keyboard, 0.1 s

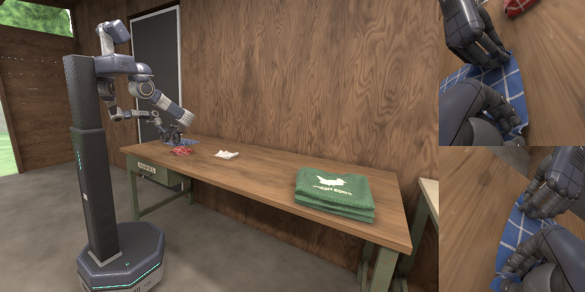R -340 429 1608, 0 100 0, -70 -1 72, 1, tips 15 40 123, 21 56 125, 4 57 125, -12 52 122, -28 54 109. L -464 429 1708, 1 100 0, -88 1 47, 12, tips 15 -36 123, 21 -62 125, 4 -64 125, -12 -60 122, -28 -62 110. Base. Camera 1243, 1 26 97, 100 -2 0

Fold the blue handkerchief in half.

R> x1 L> d1 s1 x8 thumb 0 -1 0
